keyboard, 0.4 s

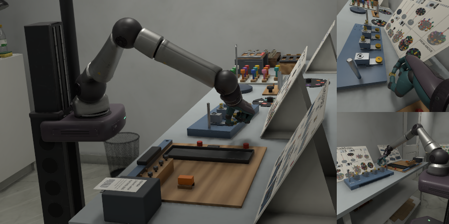R 200 517 1745, -21 93 30, 80 -1 59, 1, tips 17 34 106, 19 56 108, 6 45 63, -10 43 56, -22 42 51. Base. Camera 568, -2 25 97, 100 6 0

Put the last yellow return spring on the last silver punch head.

> r9 w1 x1
